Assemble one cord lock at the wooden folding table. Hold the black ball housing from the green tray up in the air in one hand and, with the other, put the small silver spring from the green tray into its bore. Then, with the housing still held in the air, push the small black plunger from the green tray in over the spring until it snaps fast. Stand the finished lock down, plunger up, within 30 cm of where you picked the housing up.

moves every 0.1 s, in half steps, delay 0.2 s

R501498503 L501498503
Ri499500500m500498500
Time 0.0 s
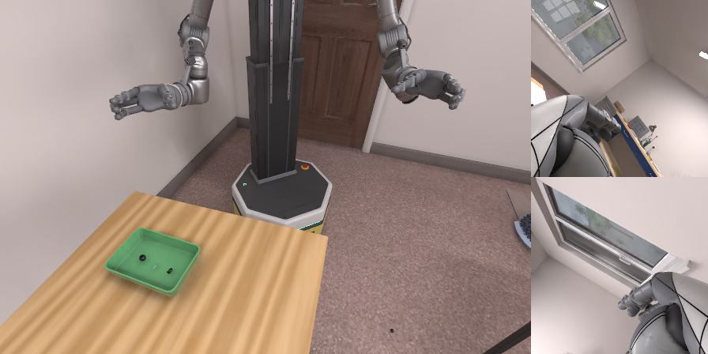C540 R430567398518483403402495482104t509490633i525612635m507613635r489613631e434564535 L589563401440493420420509559104t509510633i525388635m507387635r489387631e624571536

Ri497500500m499479498r500489501
Ri494500500m498453484r499455493
Ri493500499m500441458r499436468
Rm501457454r500445443
Rm502481466r501474448
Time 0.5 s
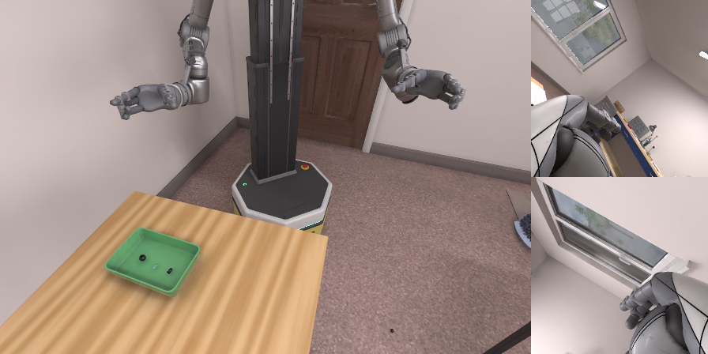C540 R430567398518483403402495482089t509490633i521612635m505578627r488584630e434564535 L589563401440493420420509559104t509510633i525388635m507387635r489387631e624571537

Rr501494475
Rm500498493r501499493
Rm500500495r501501497
hold
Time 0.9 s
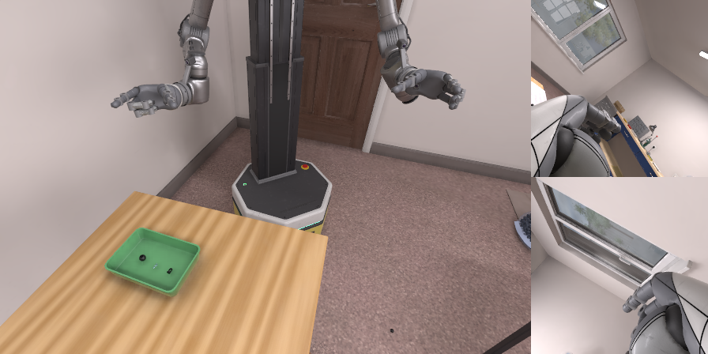C540 R430567398518483403402495482073t509490633i517612634m507547585r489543575e434564535 L589563401440493420420509559104t509510633i525388635m507387635r489387631e624571537

Rr500501498 Li499500500m500507500r500502500
Li496500500m499528494r499521500
Li493500500m499554474r499555485
Li493500500m500556451r500563458
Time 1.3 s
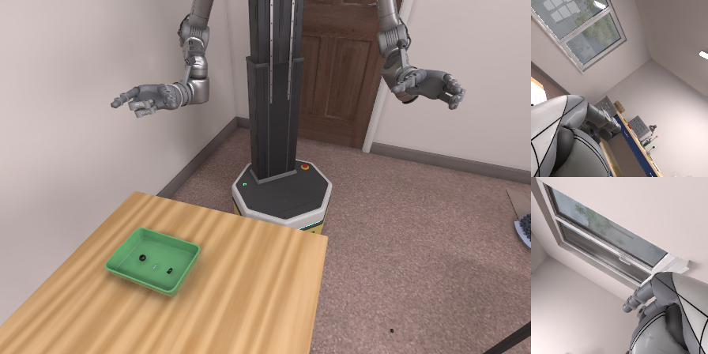C540 R430567398518483403402495482074t509490633i517612634m507547581r489544571e434564535 L589563401440493420420509559104t509510633i524387635m506391635r489388631e624571537

Lm501535457r501546444
Lm501512471r502517456
hold
Lm500501495r501500493
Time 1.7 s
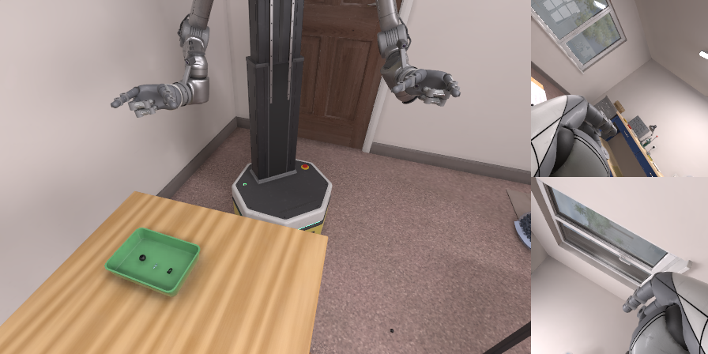C540 R430567398518483403402495482074t509490633i517612634m507547581r489543571e434564535 L589563401440493420420509559074t509510633i517388634m506452588r488456584e624571537

Lm500500498
Rt500503501i499493502 L499498502t500497501i499506502
R498496499501498503500t501507501i499490502 L495496497499502502500t501493501i499510502
R497496496501496507500t502510501i500487501 L490492493498502504500t502490501i500512501
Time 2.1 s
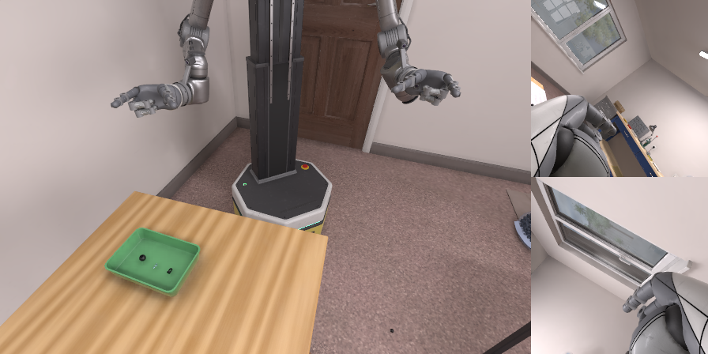C540 R430567398518483403402495482073t509490633i517612634m507547581r489543571e434564535 L589563401440493420420509559074t509510633i517388634m506453581r490457571e624571537

R496492491502490514500t502511500i500488500 L479484485495504504500t502489500i500511500
R494488486504484522500t501509499i500490497 L465478475494508508500t501491499i500508499
R491484478506478532500t502509498i500491494 L452470462494512512500t502491500i500509500
R490482472507474539500t502509495i500491491 L442462452493514514500t501491500i500510500
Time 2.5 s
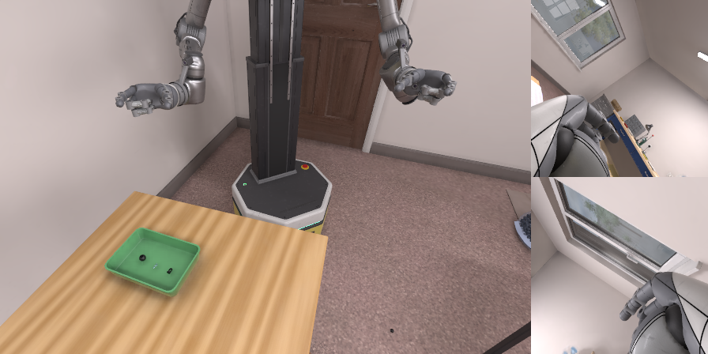C540 R429566397525486404404488477054t511502634i516596635m507547581r489543571e431563535 L585561398438489422421508561055t511498634i516402636m506453580r490457571e624571533

R488478467507468547500t502510492i500491491 L428454443489516517500t502490500i500511500
R488474462509464552500t502510490i500490494 L419450438488518519500t502490500i500511500
R487472460510464555500t502510493i501490497 L417448435488520519500t502490500i500511500
R489470461510464555500t502510496i501490499 L417448435487520520500t501491500i500511500
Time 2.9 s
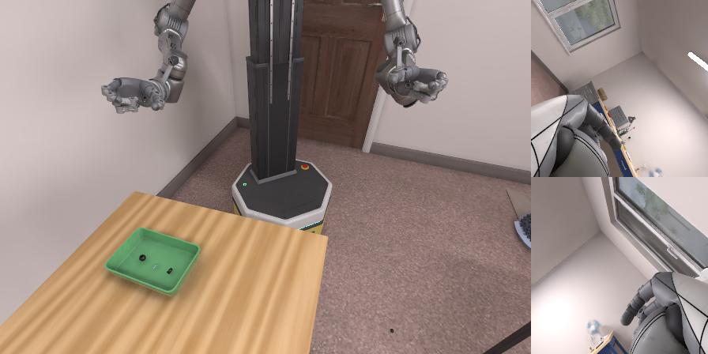C540 R428563390546501411419461457035t513514628i516584625m507547581r489543571e415554530 L572552387432476430428504569037t512487634i516415636m506453580r490457571e624568518

R489470461510464555500i501494500 L417448435489520521500t501492500i500506500
R492470460510464555500t501505500i501496500 L419448434490520520500t501493500i500506500
R492468458510464555500t500504500i500498500 L418446433488518519500t499501500i500504499
R494470459510464555500t501505500 L419448435488518519500t501490498i502516496m500500498r500499498
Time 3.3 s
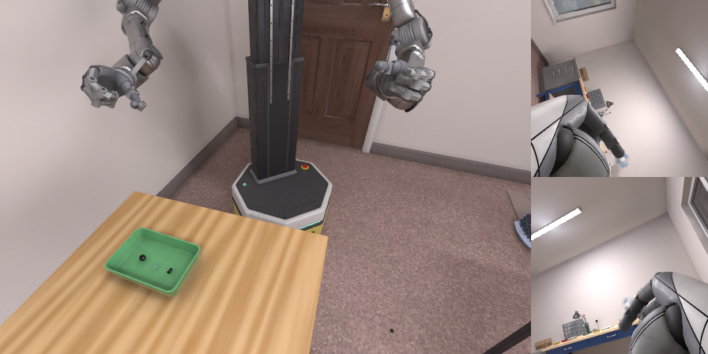C540 R426558381562530428455439435019t515525622i518573624m507547581r489543571e395536517 L553541373428460444438500579021t514476634i516425636m507453580r490457571e619559494

R494470459509462556500t500501499i501494498m500500499r500500499 L425452441491518518500t500499500i500501500m501500500r499500500
R496468460509462556500t500501500i500499500r501500500 L434456448492516516500t500496501m500500501
R499466459510464555500t500501500r500500501 L447464459494512512500t500497500i500499501m500500501r500500501
R501468460510464555500i499503501m500500501r500500501 L457472469494508511500t501484496i502515495m500500497r500499498
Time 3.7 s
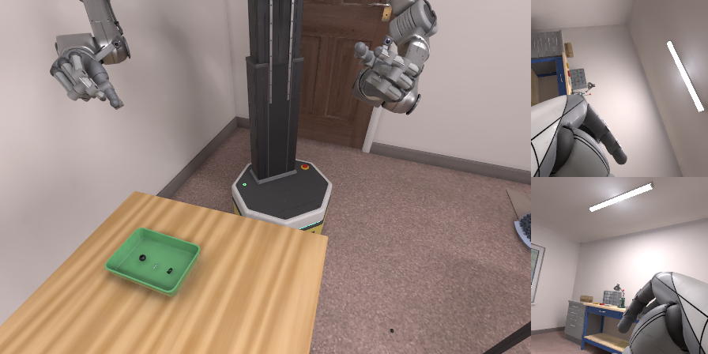C540 R425554372560561448501434425014t516528622i518570623m507547580r489543571e380505496 L536530359427445458450500587012t515471633i517433634m507453580r489457570e607545472

R503470459510462555500 L473480482498504508500t500499500i499498500m500500499r501500500
R501470458510462555500 L485486490500504504500m500500501r500500501
R500466462508466554500e533448432
R499468468508468549500e518496456 L499496502500500500500
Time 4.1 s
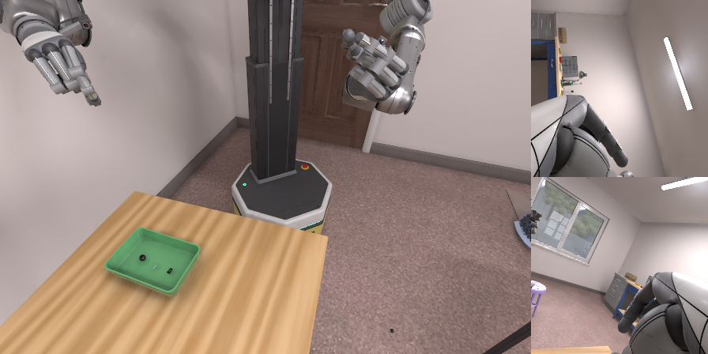C540 R424550363542585468546450427014t516530622i518572624m507547580r489543572e383474471 L528525353429439465455500589004t516464633i517436634m507453579r489456570e594535462

R500476473509468548500e513528457
R501478471508466549500e515540454
R502482470508468549500e520544443
R502484470510470546500e526540441
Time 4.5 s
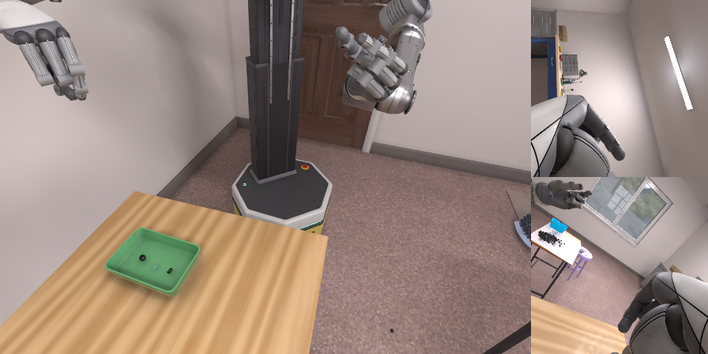C540 R422545356514597480577477440014t516530622i518572624m507547581r489543572e389468459 L527524352429438465456500590013t515470634i516429635m507453581r489456572e593534461

R505484473508474540500
R504486479506478532500
R504486488505484525500
R501490494502488517500
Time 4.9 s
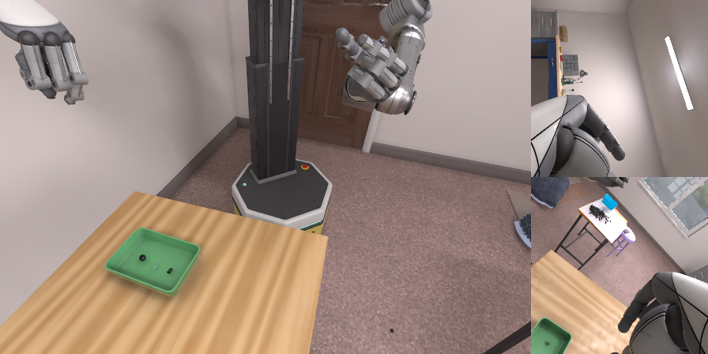C540 R421542349486598486590507457014t516530622i518572624m507547581r489543572e393474448 L527525352429438465456500590013t515470634i516429635m507453581r489456572e593535461

hold
R502496501501498503500 L500496504
hold
hold
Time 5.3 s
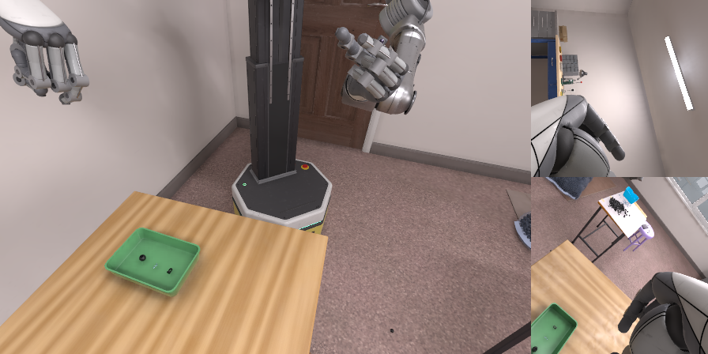C540 R421541347477596487592517464014t516530622i518572624m507547581r489543572e396475444 L527524352429438465456500590013t515470634i516429635m507453581r489456572e593535461

hold
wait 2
R503496506 L503494506
R503494508 L503494508
hold
